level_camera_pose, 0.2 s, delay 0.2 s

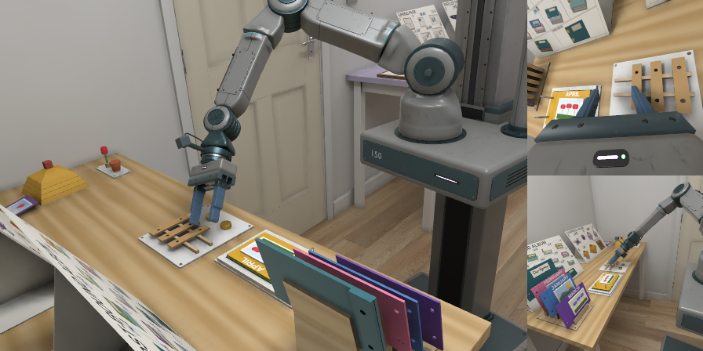R -168 455 814, -20 68 -70, -73 37 57, 58. Base. Camera 515, -4 41 91, 100 9 0
R458614454480568430427537557058 B500500500

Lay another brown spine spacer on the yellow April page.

R453616457447561441429507570058
